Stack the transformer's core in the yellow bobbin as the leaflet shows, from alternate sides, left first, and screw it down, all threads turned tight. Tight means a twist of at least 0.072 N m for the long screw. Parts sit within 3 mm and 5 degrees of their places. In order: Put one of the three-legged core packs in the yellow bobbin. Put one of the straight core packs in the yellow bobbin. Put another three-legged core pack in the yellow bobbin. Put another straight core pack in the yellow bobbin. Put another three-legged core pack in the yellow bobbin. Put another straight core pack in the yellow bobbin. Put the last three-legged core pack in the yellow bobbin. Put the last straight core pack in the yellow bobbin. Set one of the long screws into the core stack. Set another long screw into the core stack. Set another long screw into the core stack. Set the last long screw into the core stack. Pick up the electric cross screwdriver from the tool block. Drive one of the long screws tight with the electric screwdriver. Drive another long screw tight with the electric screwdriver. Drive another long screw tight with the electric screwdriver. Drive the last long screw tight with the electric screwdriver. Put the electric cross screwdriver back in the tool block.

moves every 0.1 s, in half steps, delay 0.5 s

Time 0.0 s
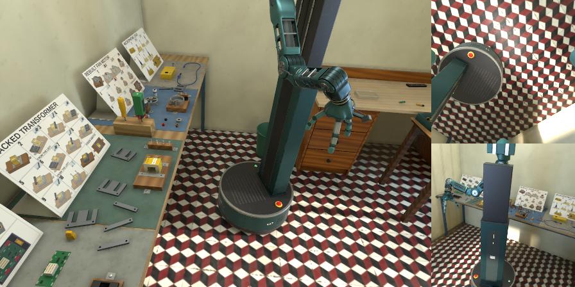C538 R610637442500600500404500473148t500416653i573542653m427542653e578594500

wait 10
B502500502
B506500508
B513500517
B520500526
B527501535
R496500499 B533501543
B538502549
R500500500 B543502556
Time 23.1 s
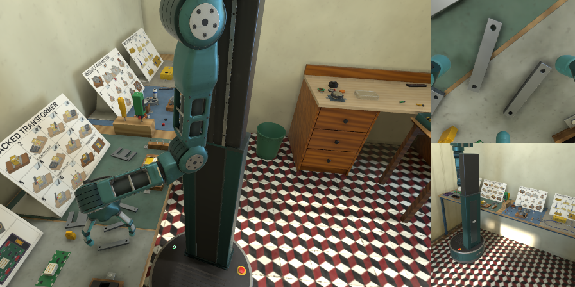C538 R420686370500600500529500404122t500431653i560534653m440535653e482614384

hold
Ri491495500m508495500
Ri486492501m514492501
Ri487492500m513492500
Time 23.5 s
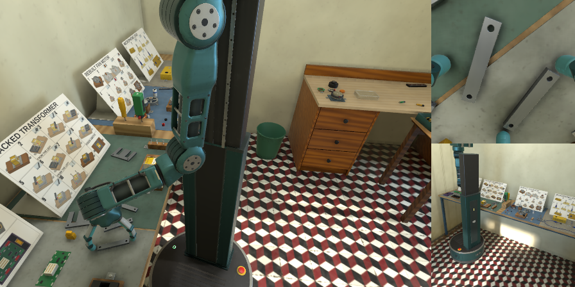C538 R420691370500600500529500404122t500431653i560534653m440535653e481614383

Ri488493499m513492499
Ri484491499m516491499
Ri483490499m517490499
Ri483490498m517490498
hold
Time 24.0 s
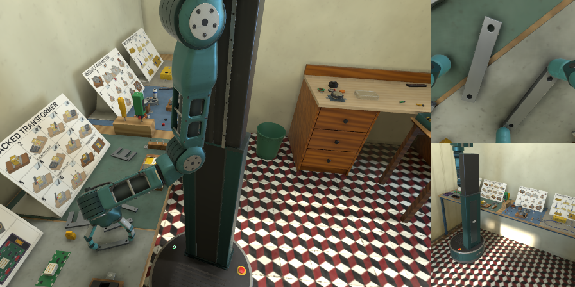C538 R420691370500600500529500404111t500431653i552530653m447531653e481614383

hold
hold
R501494502
R500480500
R500454500
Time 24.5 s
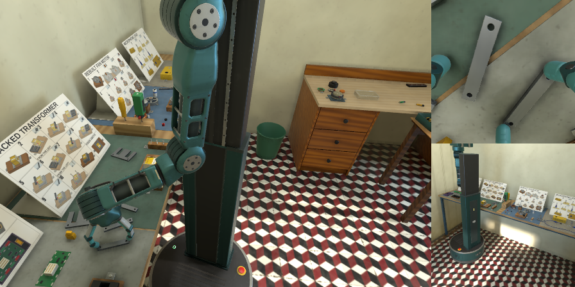C538 R420690369500600500529500404105t500430653i549528652m451528653e481614383

R501430502
R503406512
R508396527
R516424566500504500500
R522462602500508500500
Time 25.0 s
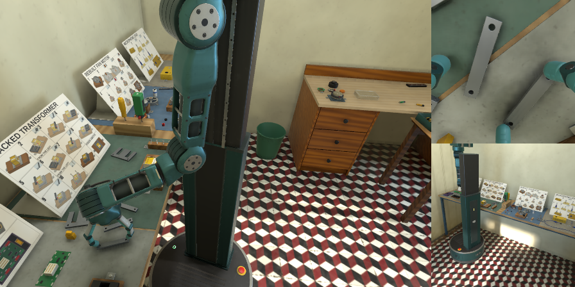C538 R420687370500600500529500404105t500430653i549528652m451528653e481614383

R528488623499512498500
R527496627500514500500
R527500627502516499500
R529502625502516499500
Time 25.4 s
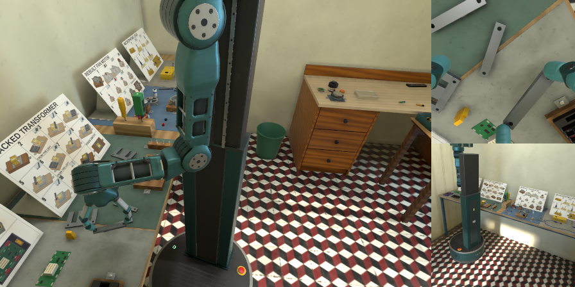C538 R421667376499600500528500404105t500430653i549528652m451528653e487614386

R527500625502518501500
R527500627502520501500
R528500629504520499500
R528502629504518499500
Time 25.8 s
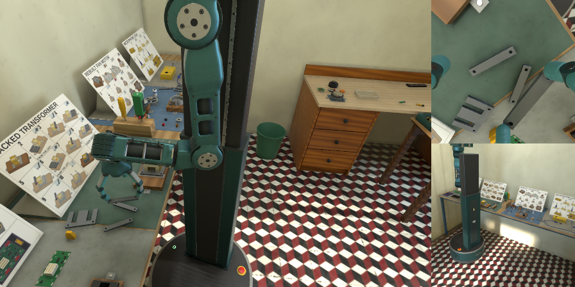C538 R426665399500600499520499402105t500430653i549528652m451528653e495614387

R528502629502516499500
R527502627502514499500
R527508625502512499500
R525520618502510499500
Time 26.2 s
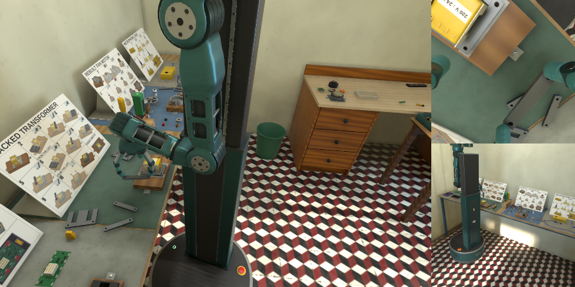C538 R432665425500600499507499400105t500430653i549528652m451528653e495614383

R517548584502506499500
R509572547
R505572517
R501556504
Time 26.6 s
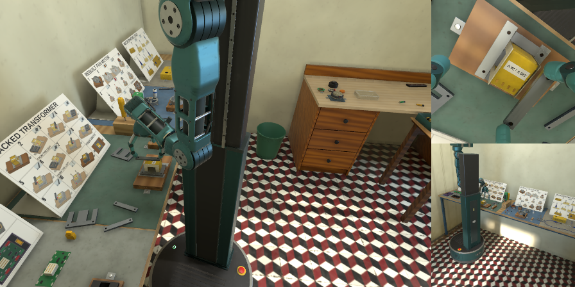C538 R438666451500600499496499400105t500430653i549528652m451528653e485614387

R500530500
R498510501
R498502501
hold
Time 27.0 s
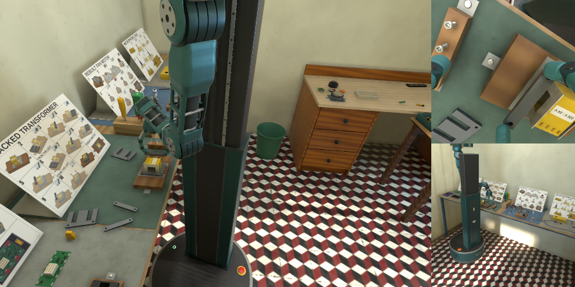C538 R441677466500600498492498400105t500430653i549528652m451528653e479613396

R499500498
R499502490
R500504484
R501504481
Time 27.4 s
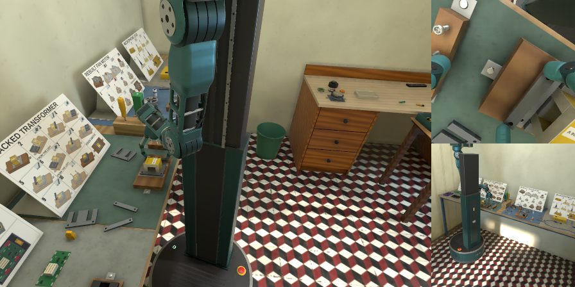C538 R441682466500600499492499400105t500430653i549528652m451528653e478613397

R500502484
R499504488
R498504492
R498502494
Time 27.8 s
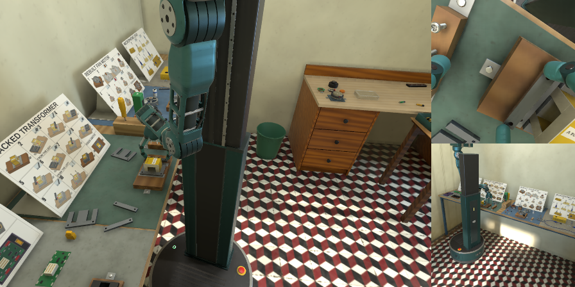C538 R441683465500600499492499400105t500430653i549528652m451528653e479613396

R501502496
hold
hold
hold
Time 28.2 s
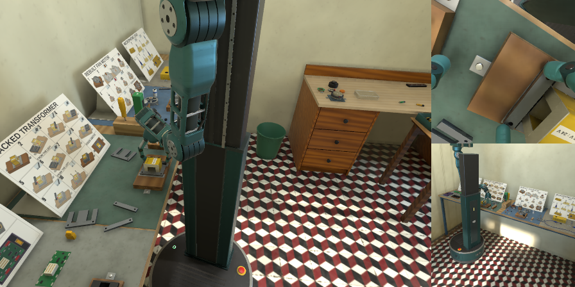C538 R441684462500600500492500400105t500430653i549528652m451528653e480614394

R499500498
hold
hold
hold
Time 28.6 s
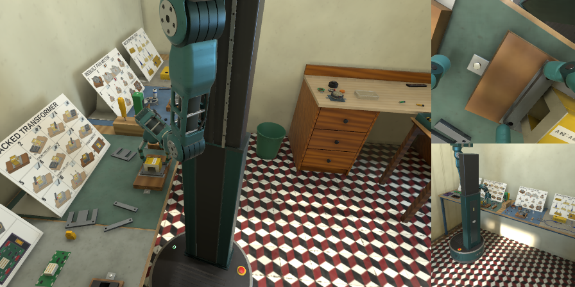C538 R441684462500600500492500400105t500430653i549528652m451528653e480614394

Ri497498500m503498500
Ri501500500m501500500
Rt500499500m499501500
R499496498t500498500i502501500m498501500
R499476490t500497500i503501500m497502500
R499454475500498500500t500496500i507504500m493504500
R498438447500496500500i510506500m490505500
R492434419500494500500t500501500
